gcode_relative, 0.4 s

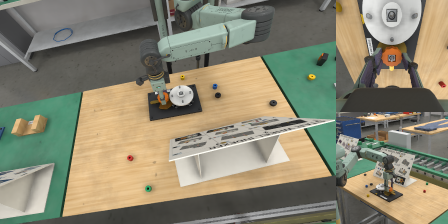R 573 -195 71, 0 0 -100, 100 0 0, 49. Base. Camera 1009 -139 674, -50 -6 -86, 13 98 -14

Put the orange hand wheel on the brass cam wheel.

G91 G1 X-0.1 Y0.1 Z-1.9 A0.0 B0.0 C0.0 S65.5
